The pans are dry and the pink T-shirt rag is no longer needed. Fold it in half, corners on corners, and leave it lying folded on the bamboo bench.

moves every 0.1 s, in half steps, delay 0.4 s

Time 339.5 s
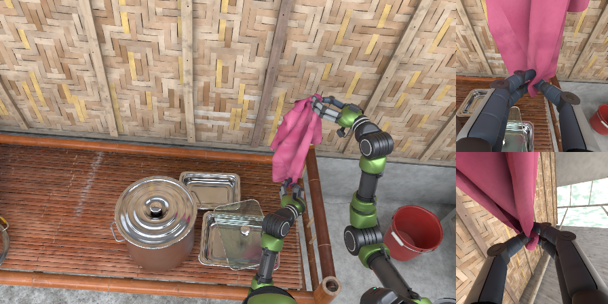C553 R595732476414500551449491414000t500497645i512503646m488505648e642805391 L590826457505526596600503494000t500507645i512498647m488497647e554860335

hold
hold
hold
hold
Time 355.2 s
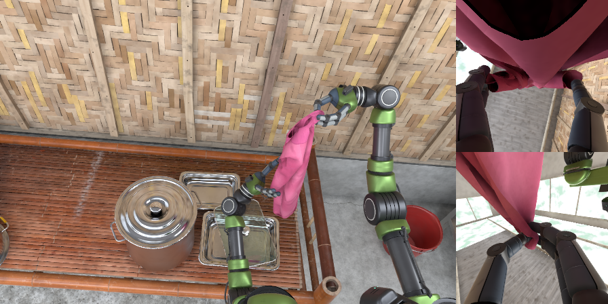C553 R586711440426500433567500426000t500496645i512503645m488504648e647768399 L571790443555418483524496597126t500575645i512426647m488426647e545854351

L511494503504510495500
L515492505509512495500
L515492505510510494500
L511488503513508495500
L508486502515506494500
L505484501516506496500
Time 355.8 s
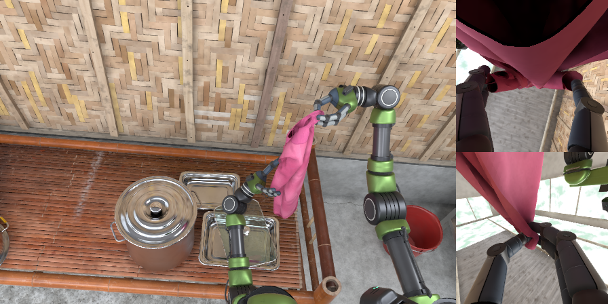C553 R586711440426500433567500426000t500496645i512503645m488504648e647768399 L573790443552418477529492595126t500575645i512426647m488426647e545853353

L505482501517504497500
L504482500517504497500
L503482501517504497500
L502480499517502497500
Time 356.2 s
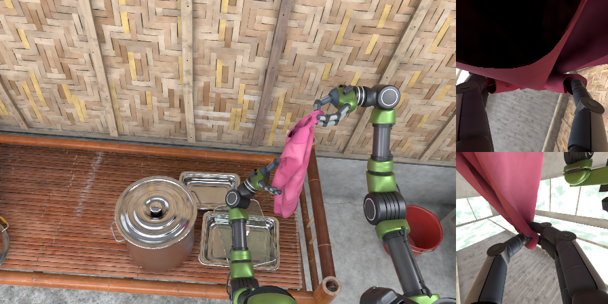C553 R586711440426500433567500426000t500496645i512503645m488504648e647768399 L574788444548419468532483593126t500575645i512426647m488426647e546850359

L502480499517502497500
L502478499517498497500
L497480499515496498500
L489484497511490499500
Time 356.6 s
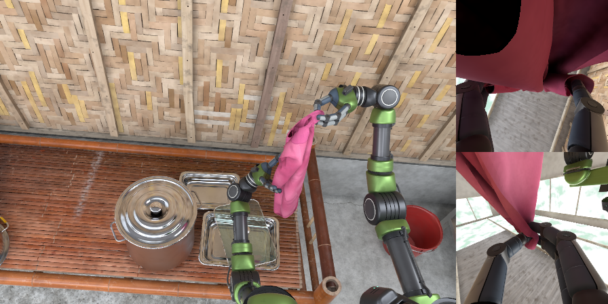C553 R586711440426500433567500426000t500496645i512503645m488504648e647768399 L574785444547421459534473590126t500575645i512426647m488426647e546846365

L482490497506486499500
L477494497502484499500
L479494496499486498500
L485496497499490498500
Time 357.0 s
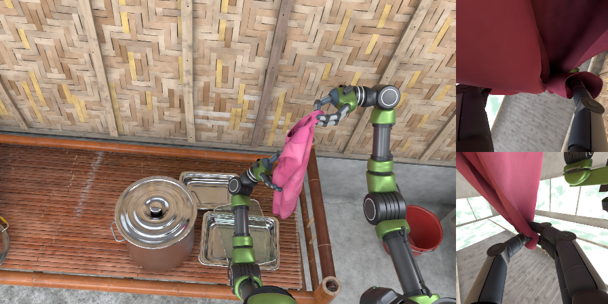C553 R586711440426500433567500426000t500496645i512503645m488504648e647768399 L573782444547424455530466589126t500575645i512426647m488426647e546843368

hold
hold
hold
hold
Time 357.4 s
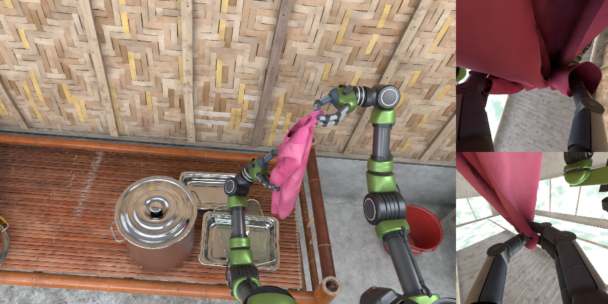C553 R586711440426500433567500426000t500496645i512503645m488504648e647768399 L570782444550424458523465591126t500575645i512426647m488426647e544845366

hold
hold
hold
hold
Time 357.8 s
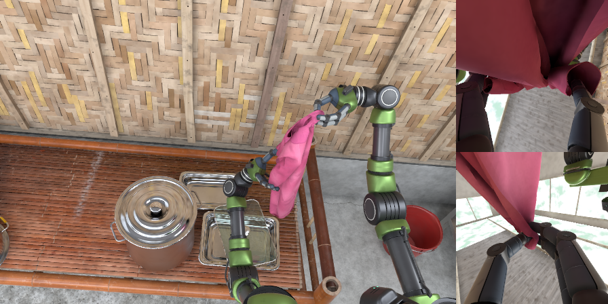C553 R586711440426500433567500426000t500496645i512503645m488504648e647768399 L570782445550424459523465591126t500575645i512426647m488426647e544845366

hold
hold
hold
hold
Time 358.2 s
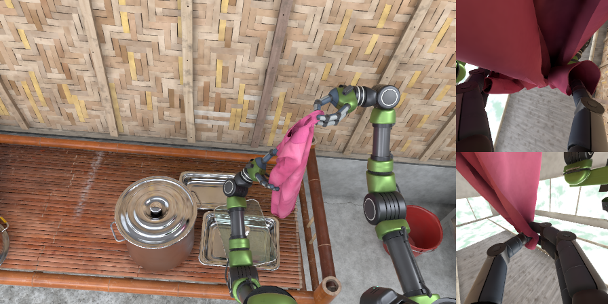C553 R586711440426500433567500426000t500496645i512503645m488504648e647768399 L570782445550424459523465591126t500575645i512426647m488426647e544845366

hold
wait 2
R501500495500510500500 L497498502503500501500t500495500i500505500m500505500
R503498494500522500500 L492498507t500488500i500512500m500512500
R505498493500530500500 L490496510505502501500t500488500i500511500m500512500
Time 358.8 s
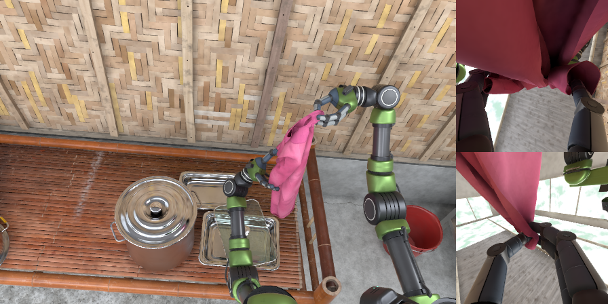C553 R586711440426500433567500426000t500496645i512503645m488504648e647768399 L570782445550424458523465591126t500575645i512426647m488426647e544845366

R505498493501532502500 L489496513t500489500i500511500m500511500
R503498494501530502500 L490494515t500489500i500511500m500511500
R503498494500528500500 L490494515503500501500t500489500i500511500m500511500
R501498495500524500500 L492494514t500489500i500511500m500511500
R501498495500522500500 L494494513502498499500t500489500i500511500m500511500
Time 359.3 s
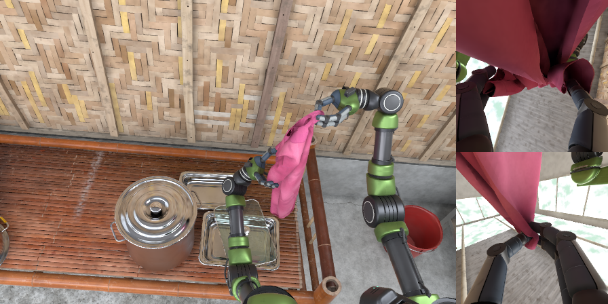C553 R586711440417500445555500417000t500496645i512503645m488504648e649776399 L568781446550425456524463590105t500562646i512439647m488440647e543843369

R501498495500520500500 L496496514t500489500i500511500m500511500
R501498495500516500500 L497494511500498500500t500495500i500504500m500504500
R501498495500514500500 L498494508t500483498i500513499m500513499
R501498495501510502500 L499496507501498502500t500471493i500523496m500523496
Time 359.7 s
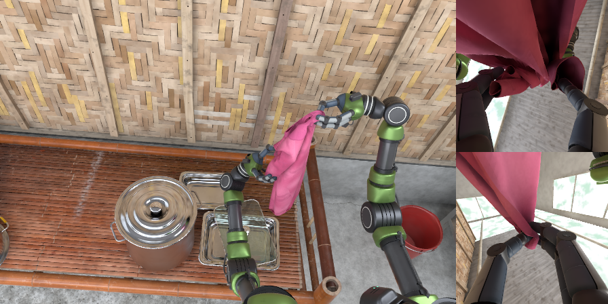C553 R586711440410500457543500410000t500496645i512503646m488504648e649783399 L566781449550426455524462590081t500550646i512451647m488451647e543840373

R501498495500510500500 L499496507t500469491i500525495m500526495
R502500496500510500500 L499494505t500480494i500519496m500519496
R502500496500508500500 L499494505500498500500t500494500i500509499m500509499
R502498496500508500500 L500494504t500523507i500484504m500483504
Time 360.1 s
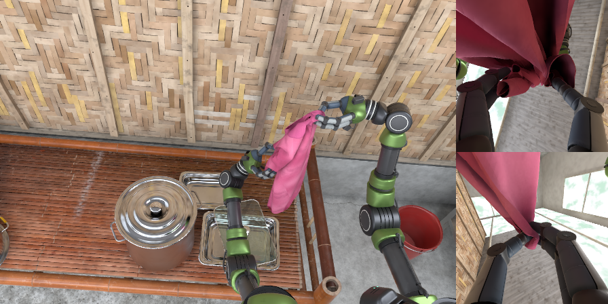C553 R586711439406500466534500406000t500496645i512503646m488504648e649785398 L566780451550426456523462590054t500535645i512464646m488464646e542838374

R501498495500506500500 L500496504t500529507i500477504m500476504
R500498496500506500500
L500498500
R501498497
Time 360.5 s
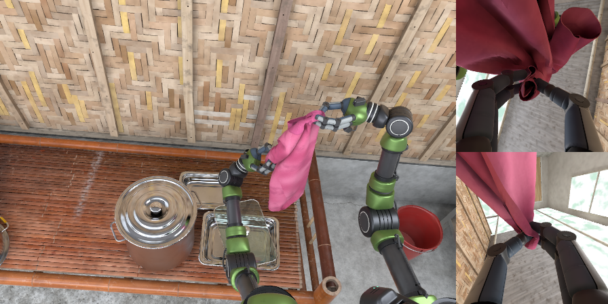C553 R586711439404500472528500404000t500496645i512503646m488504648e649787398 L565780453551426456522462590017t500516641i512482644m488482644e542837376

Lm500499500
hold
hold
hold
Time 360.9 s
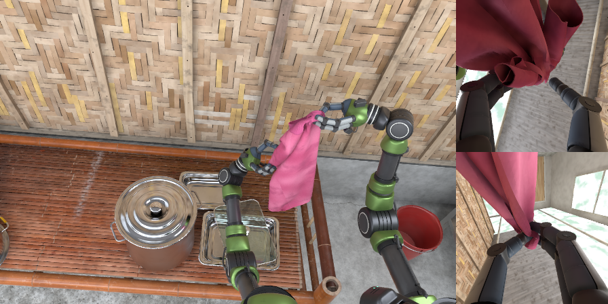C553 R586711439403500474526500403000t500496645i512503646m488504648e649788398 L565780454551426456522462590058t500538646i512463646m488463646e542836376

hold
hold
hold
hold
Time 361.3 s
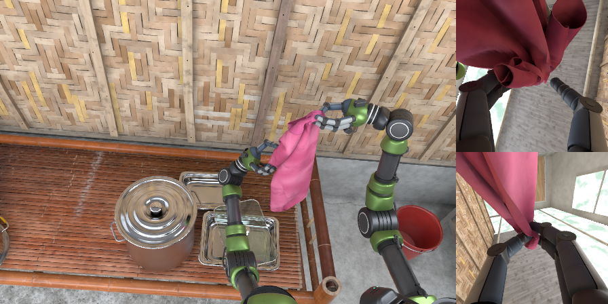C553 R586711439403500474526500403000t500496645i512503646m488504648e649788398 L565780454551426456522462590059t500539646i512462646m488462646e542836376

hold
hold
hold
hold
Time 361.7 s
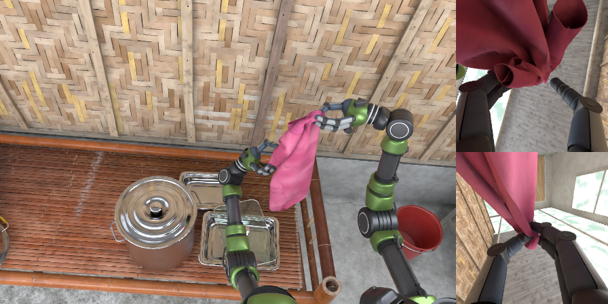C553 R586711439403500474526500403000t500496645i512503646m488504648e649788398 L565780454551426456522462590059t500539646i512462646m488462646e542836376

hold
hold
hold
hold
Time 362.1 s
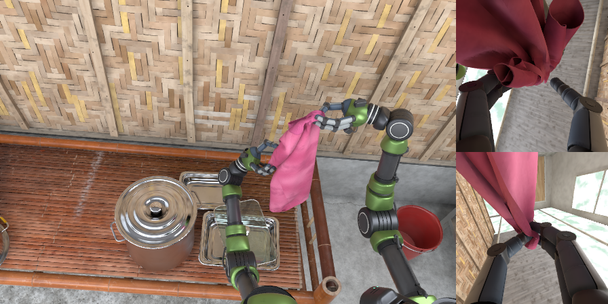C553 R586711439403500474526500403000t500496645i512503646m488504648e649788398 L565780454551426456522462590059t500539646i512462646m488462646e542836376

hold
hold
hold
hold
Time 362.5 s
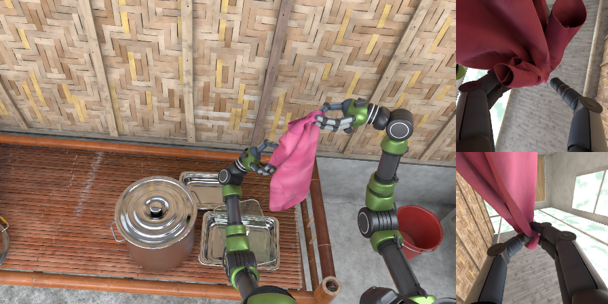C553 R586711439403500474526500403000t500496645i512503646m488504648e649788398 L565780454551426456522462590059t500539646i512462646m488462646e542836376

hold
hold
hold
hold
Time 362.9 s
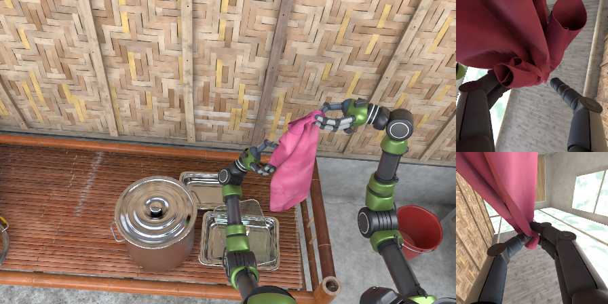C553 R586711439403500474526500403000t500496645i512503646m488504648e649788398 L565780454551426456522462590059t500539646i512462646m488462646e542836376

hold
hold
hold
hold
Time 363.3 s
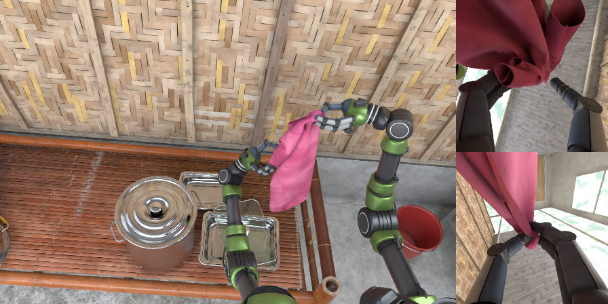C553 R586711439403500474526500403000t500496645i512503646m488504648e649788398 L565780454551426456522462590059t500539646i512462646m488462646e542836376

Lt500495500i500505500m500505500
L501500495498500501500
L501502495497502502500t500495500i500505500m500505500
L501506495495502503500t500495500i500505500m500505500
L501508495493502504500t500495500i500505500m500505500
L501510493493502504500t500495500i500505500m500505500
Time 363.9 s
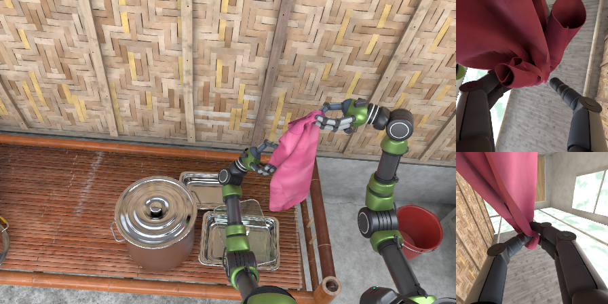C553 R586711439403500474526500403000t500496645i512503646m488504648e649788398 L565780454551426457522463590052t500535646i512466646m488466646e542837376

L501510493491502505500t500495500i500505500m500505500
L501512493491502505500t500495500i500505500m500505500
L501512490489502504500t500495500i500505500m500505500
L501512490489502504500t500495500i500505500m500505500
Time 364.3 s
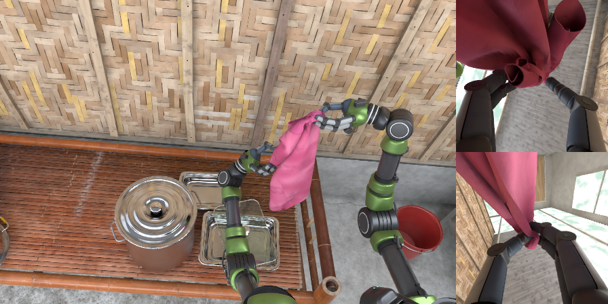C553 R586711439403500474526500403000t500496645i512503646m488504648e649788398 L565781453552425459523466591042t500530646i512471646m488471646e541838374

L501512493489504504500t500495500i500505500m500505500
L501510493491504505500t500495500i500505500m500505500
L501508493493502504500t500495500i500505500m500505500
L501508493493502504500t500495500i500505500m500505500
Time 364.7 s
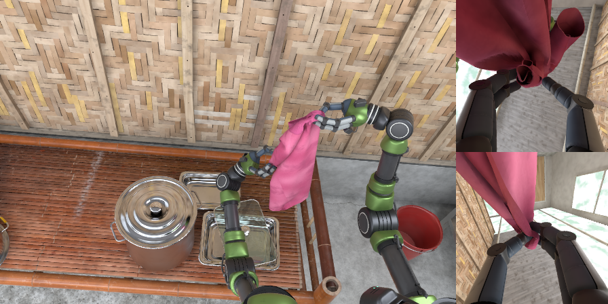C553 R586711439403500474526500403000t500496645i512503646m488504648e649788398 L565783452554424463525473593030t500524646i512477646m488476646e541841371

Lt500495500i500505500m500505500
L500504496497502502500t500495500i500505500m500505500
Lt500495500i500505500m500505500
Lt500495500i500505500m500505500
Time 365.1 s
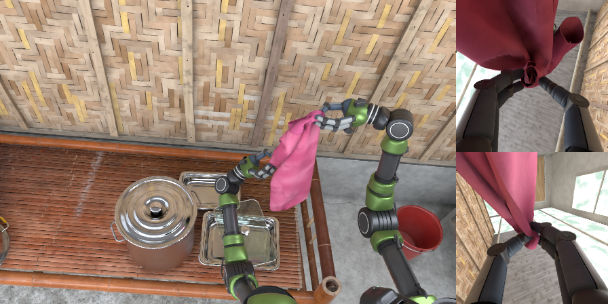C553 R586711439403500474526500403000t500496645i512503646m488504648e649788398 L565786452555424466528479594017t500517646i512483647m488483647e541843369

Lt500495500i500505500m500505500
Lt500494500i500505500m500505500
Lt500494500i500505500m500505500
Lt500494500i500506500m500506500
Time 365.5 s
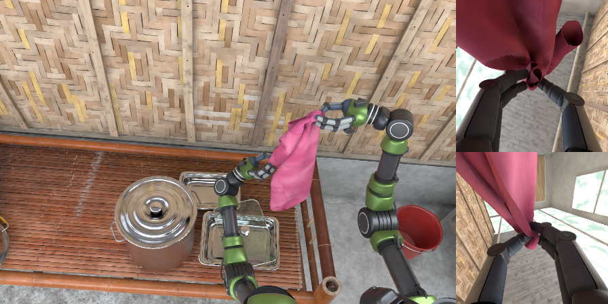C553 R586711439403500474526500403000t500496645i512503646m488504648e649788398 L565786451555423467529480594005t500511646i512489647m488489647e541843368

Lt500493499i500507499m500507499
Lt500497499i500508499m500508499
Lt500490496i500508497m500508497
Lt500479489i500516492m500516492
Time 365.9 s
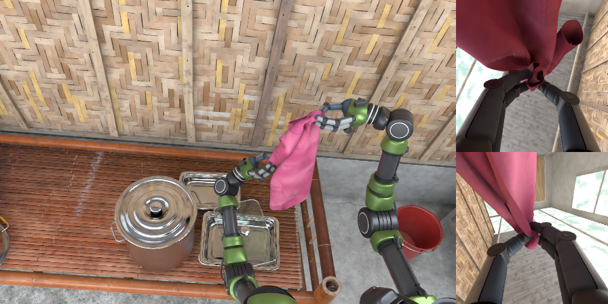C553 R586711439403500474526500403000t500496645i512503646m488504648e649788398 L565786451555424467529480594000t500508647i512491648m488491648e541843368

Lt500468481i500524487m500524487
Lt500466478i500527485m500526485
hold
hold
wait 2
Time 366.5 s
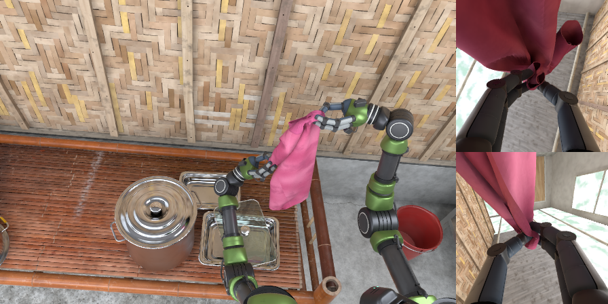C553 R586711439403500474526500403000t500496645i512503646m488504648e649788398 L565786451555424467529480594000t500507647i512493648m488494648e541843368

hold
hold
hold
hold
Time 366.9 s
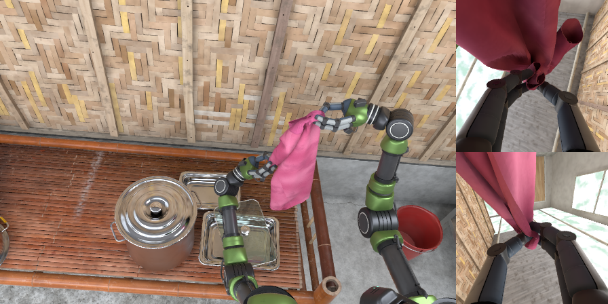C553 R586711439403500474526500403000t500496645i512503646m488504648e649788398 L565786451555424467529480594000t500507647i512493648m488494647e541843368

R506504499500502500500 L477480499497500506500
R512510505 L451462503491502512500
R517516509500504500500 L427444505488504519500
R516518512501504502500 L421436506486504520500
R516522512501506502500 L421428506485504522500
R518524511500506500500 L422422505485506522500
R518526511500506500500 L428416507483506523500
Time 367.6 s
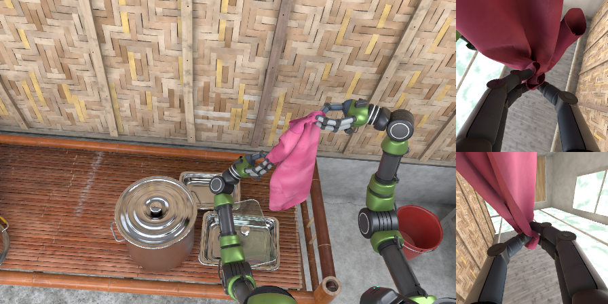C553 R588713441403500476524500403000t500497645i512503646m488504648e650789397 L556780452560426470531487594000t500507647i512493648m488494647e537842369

R516530512500506500500 L432412506484504525500
R516532512500506500500 L438408505484498525500
R515534510500506500500 L443406505484492525500
R514534508500508500500 L449404504484488525500
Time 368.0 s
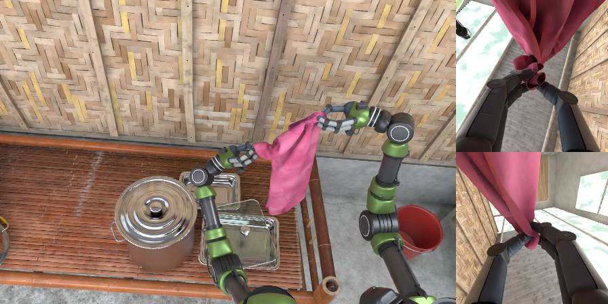C553 R590717443402500479521500402000t500497645i512503646m488505648e652793397 L545769454568431474535498594000t500507647i512493648m488494647e527835374

R511536507501508502500 L455402502485484527500
R512538509501508502500 L462398501486482529500
R510540510500508500500 L465394504486482529500
R510544510500508500500 L471392502486482529500
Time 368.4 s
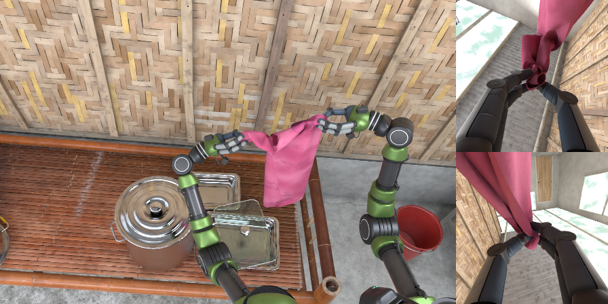C553 R592724446401500483517500401000t500497645i512503646m488505648e653798395 L533752456579442484530514594000t500506646i512493648m488494647e517825379

R508546509500510500500 L479390503485482527500
R502546512500510500500 L491390500485480527500
R496546514500510500500 L504390500487478526500
R486546515500510500500 L518392499489474525500i500526486
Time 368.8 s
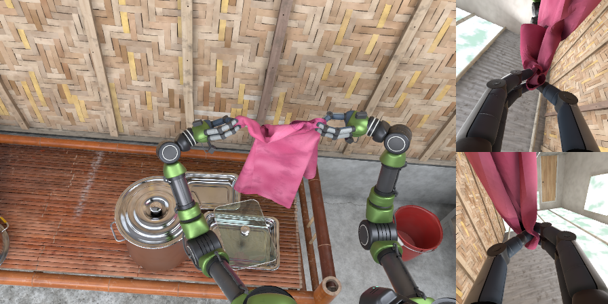C553 R594731448401500488512500401000t500497645i512503646m488505648e654804393 L527734457589455497517526595000t500506646i512493648m488494647e508812384

R474546515500512500500 L528396500488472523500
R463546516500512500500 L538398499487472521500
R457546518500512500500 L547400498489474520500
R451546519500510500500 L556402498490476519500
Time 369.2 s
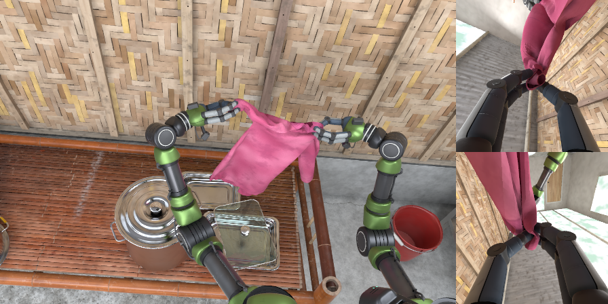C553 R592740451400500494506500400000t500497645i512503646m488505648e653811390 L528716458595470512499535594000t500506646i512493648m488494647e502797388

R448542518500510500500 L563408497490478519500
R450536517500508500500 L562422495491480517500
R459528512500508500500 L553438495494484513500
R473516506 L535462496
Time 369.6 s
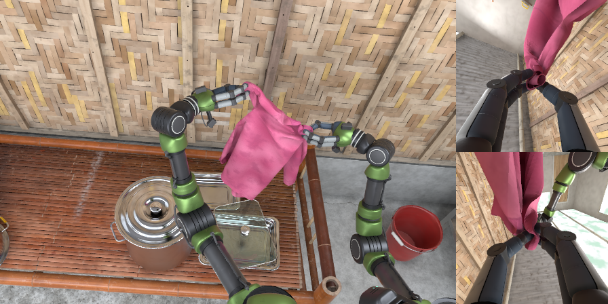C553 R585747455400500500500500400000t500497645i512503646m488505648e648816386 L534702459595482527482540590000t500506646i512493648m488494647e504781393

L519482496499494503500
R497500499 L507494496
hold
L502498496
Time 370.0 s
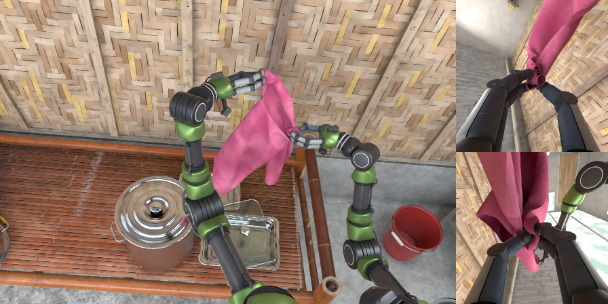C553 R578753457400500504496499400000t500497645i512503646m488505648e643819384 L543691459593491537470542586000t500506646i512493648m488494647e509769397

hold
hold
R503498498
L505498497
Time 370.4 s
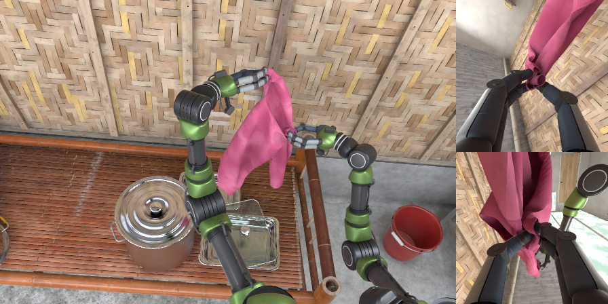C553 R577753458400500505495499400000t500497645i512503646m488505648e643819384 L543690459592491538469542585000t500506646i512493648m488494647e509769397

R503498498
hold
hold
L502498496
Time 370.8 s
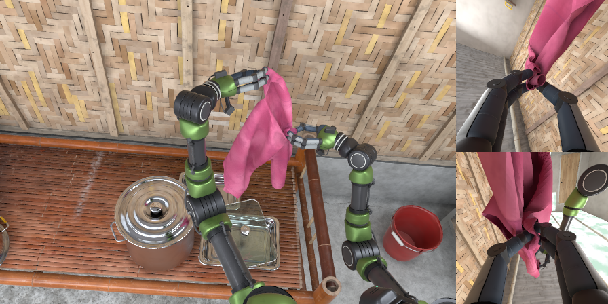C553 R577753458400500505495499400000t500497645i512503646m488505648e643819384 L544690459592491538469542585000t500506646i512493648m488494647e509769397

hold
hold
hold
hold
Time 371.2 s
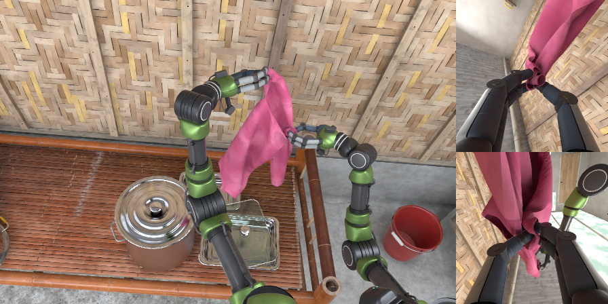C553 R577753458400500505495499400000t500497645i512503646m488505648e643819384 L544690459592491538469542585000t500506646i512493648m488494647e509769397

hold
hold
hold
hold
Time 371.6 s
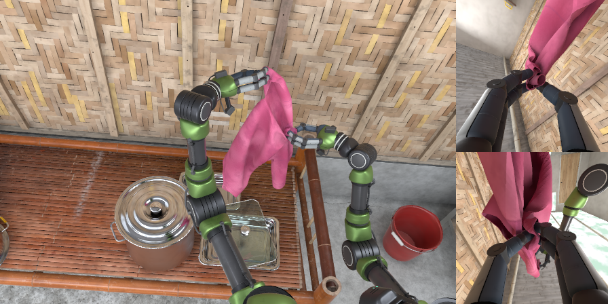C553 R577753458400500505495499400000t500497645i512503646m488505648e643819384 L544690459592491538469542585000t500506646i512493648m488494647e509769397

hold
hold
hold
hold
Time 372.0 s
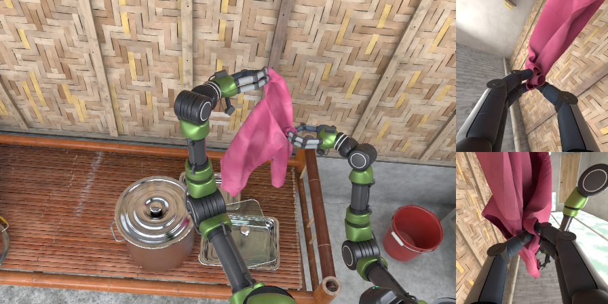C553 R577753458400500505495499400000t500497645i512503646m488505648e643819384 L544690459592491538469542585000t500506646i512493648m488494647e509769397

hold
hold
hold
hold
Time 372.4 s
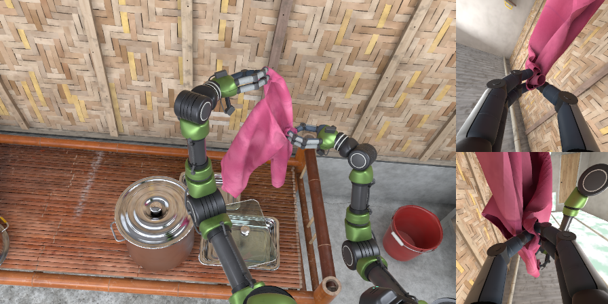C553 R577753458400500505495499400000t500497645i512503646m488505648e643819384 L544690459592491538469542585000t500506646i512493648m488494647e509769397

R503500498t500518488i500489492m500484490
R503502498t500492498i500511499m500508498
R505502497t500475501i500528501m500525499
R504502495t500467502i500534501m500532500
R504502495t500470502i500526501m500527501
Rt500484500i500513500m500514500
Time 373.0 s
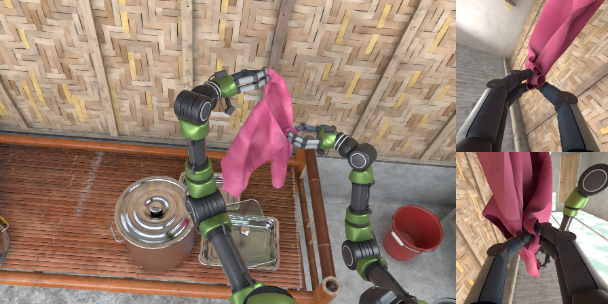C553 R577753458400500505495499400000t500496643i512505645m488506646e643819384 L544690459592491538469542585000t500506646i512493648m488494647e509769397

R505502497t500494500i500504500
R517504497
R530508497
R545512495
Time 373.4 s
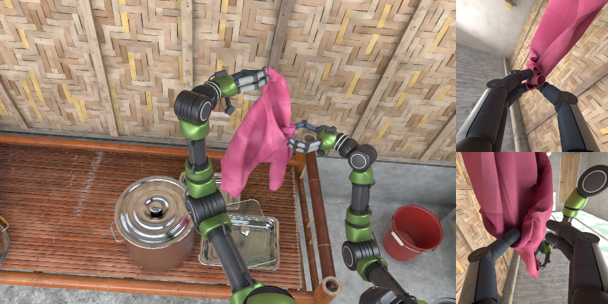C553 R577754458400500505495499400058t500462646i512537647m488537647e643820383 L544690459592491538469542585000t500506646i512493648m488494647e509769397

R559514494
R574522492
R581534493501500502500
R573564495502502503500
